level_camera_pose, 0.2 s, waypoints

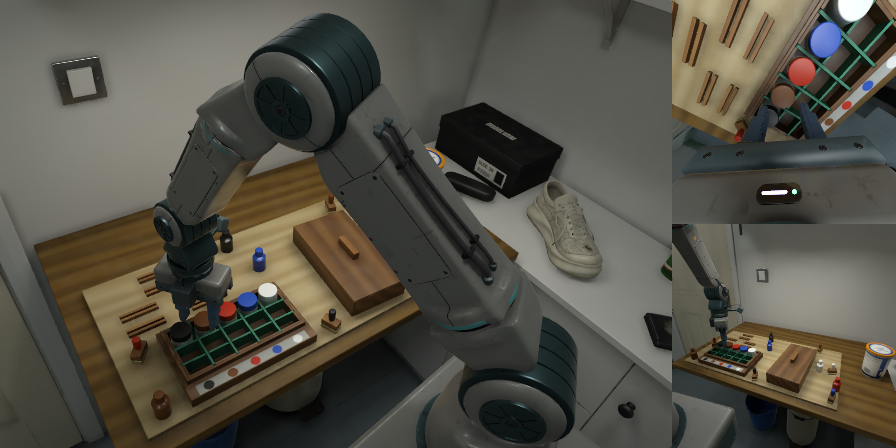R -173 702 552, 0 100 0, 97 0 -24, 43. Base. Camera 787, 6 65 76, 100 -9 0
R457676388500600500597500476043 B500500500

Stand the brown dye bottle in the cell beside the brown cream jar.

R453674375500600500599500488043
